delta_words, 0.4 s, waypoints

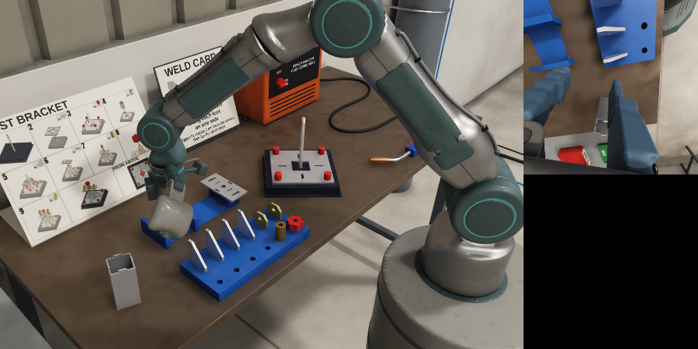R -171 685 818, 1 100 0, 34 0 -94, 60. Base. Camera 1640, 1 55 83, 100 -1 0

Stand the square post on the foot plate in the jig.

R left 88 down 1 near 81 ccw 5 B500500500
